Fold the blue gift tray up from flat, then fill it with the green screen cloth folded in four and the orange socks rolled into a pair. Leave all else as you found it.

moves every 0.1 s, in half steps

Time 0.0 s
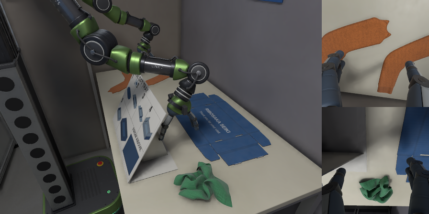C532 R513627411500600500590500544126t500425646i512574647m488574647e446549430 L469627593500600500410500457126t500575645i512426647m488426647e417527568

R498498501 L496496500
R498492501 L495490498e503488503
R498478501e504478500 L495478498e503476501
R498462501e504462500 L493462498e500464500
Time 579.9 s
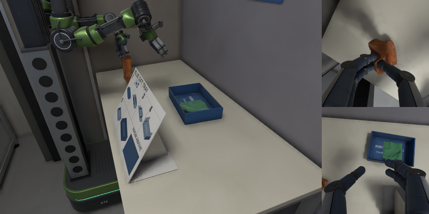C532 R497582514547587516545491411042t500470645i512529647m488529646e396554485 L434612597501600508578504438000t500511645i512496646m488495647e337547581

L524442540525524497500
L524442540527526498500
L526440540527526498500
L526438542527526498500
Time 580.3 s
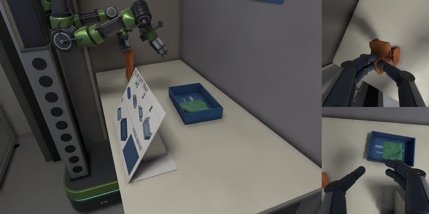C532 R497582514547587516545491411042t500470645i512529647m488529646e396554485 L438603604505597522569512429000t500511645i512496646m488495647e340548582

L524436542525524497500
L524432542523522497500
L524428542521520496500
L524426542521520496500
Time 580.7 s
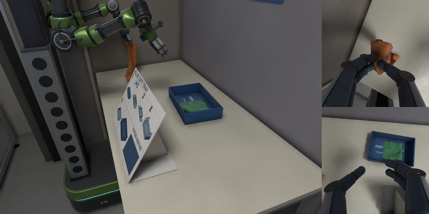C532 R497582514547587516545491411042t500470645i512529647m488529646e396554485 L442593610510594533560521423000t500510645i512496646m488495647e344549582

L526424542521520496500
L524424542521520498500
L524424540521520498500
L524424540521520498500
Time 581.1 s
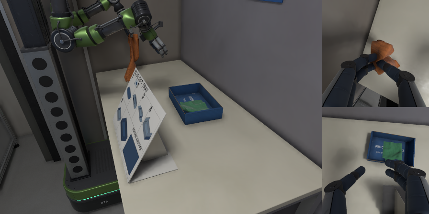C532 R497582514547587516545491411042t500470645i512529647m488529646e396554485 L446581617516590542552529419000t500510645i512496646m488495646e350551583

L524426542521520496500
L522430540521520498500
L518442532517516498500
L511458523513512499500
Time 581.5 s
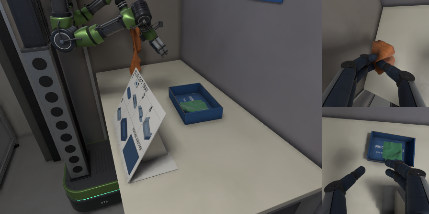C532 R497582514547587516545491411042t500470645i512529647m488529646e396554485 L450570623522584549544537418000t500510645i512496646m488495646e357553585

L505474513
hold
hold
hold
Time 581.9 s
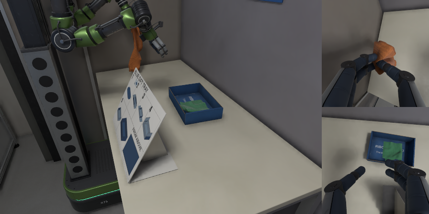C532 R497582514547587516545491411042t500470645i512529647m488529646e396554485 L451567625523583551541539418000t500510645i512496646m488495646e359553586

hold
hold
hold
hold
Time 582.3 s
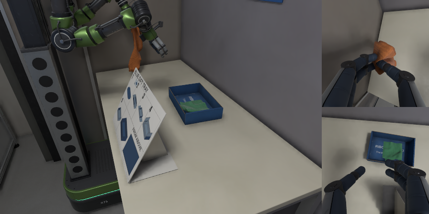C532 R497582514547587516545491411042t500470645i512529647m488529646e396554485 L451567625523583551541539418000t500510645i512496646m488495646e359553586

hold
hold
hold
hold
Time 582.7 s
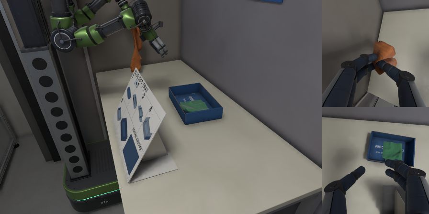C532 R497582514547587516545491411042t500470645i512529647m488529646e396554485 L451567625523583551541539418000t500510645i512496646m488495646e359553586

hold
hold
hold
hold
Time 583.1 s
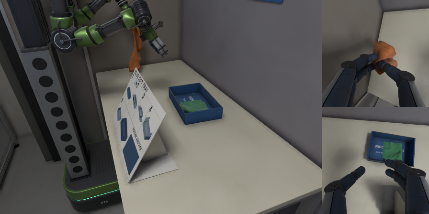C532 R497582514547587516545491411042t500470645i512529647m488529646e396554485 L451567625523583551541539418000t500510645i512496646m488495646e359553586

hold
hold
hold
hold
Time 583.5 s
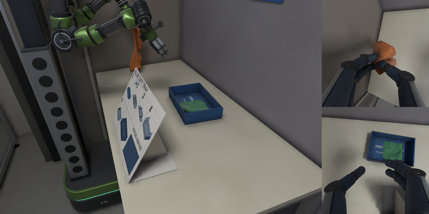C532 R497582514547587516545491411042t500470645i512529647m488529646e396554485 L451567625523583551541539418000t500510645i512496646m488495646e359553586

hold
hold
hold
hold
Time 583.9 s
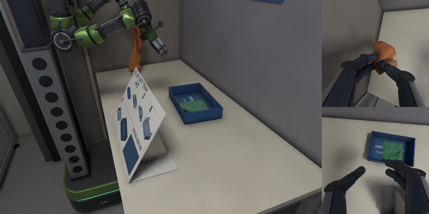C532 R497582514547587516545491411042t500470645i512529647m488529646e396554485 L451567625523583551541539418000t500510645i512496646m488495646e359553586

hold
hold
hold
hold
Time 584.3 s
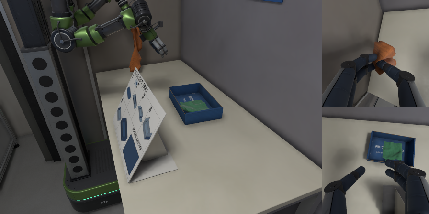C532 R497582514547587516545491411042t500470645i512529647m488529646e396554485 L451567625523583551541539418000t500510645i512496646m488495646e359553586

hold
hold
hold
hold
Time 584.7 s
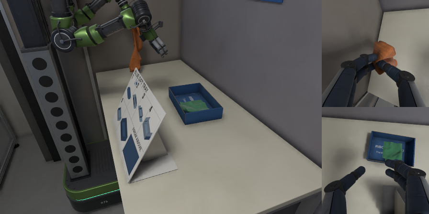C532 R497582514547587516545491411042t500470645i512529647m488529646e396554485 L451567625523583551541539418000t500510645i512496646m488495646e359553586

hold
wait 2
L500502492
L501506484
L507516467500502500500
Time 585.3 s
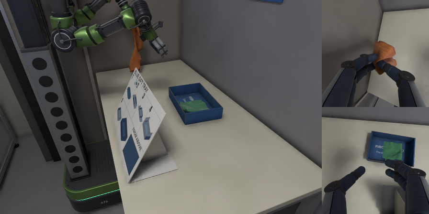C532 R497582514547587516545491411042t500470645i512529647m488529646e396554485 L452567624523583551541539418000t500510645i512496646m488495646e358553586

L510524453500502502500
L515530442500504502500
L516532436
L517536432500504502500
